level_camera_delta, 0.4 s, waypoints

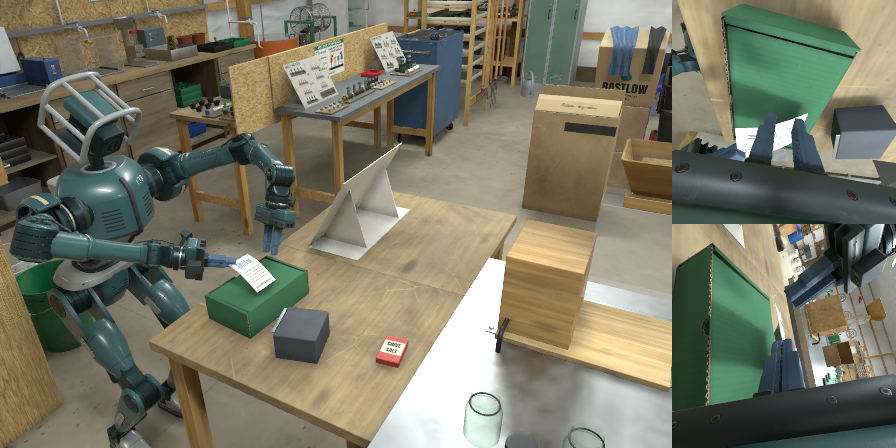R -318 745 1232, 97 22 11, 23 -97 -12, 0. L -215 733 1276, -20 94 -29, 81 -1 -59, 20. Base. Camera 1696, -2 46 89, 100 4 0

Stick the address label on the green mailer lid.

R495548509501504497499 L477524436 B500500500
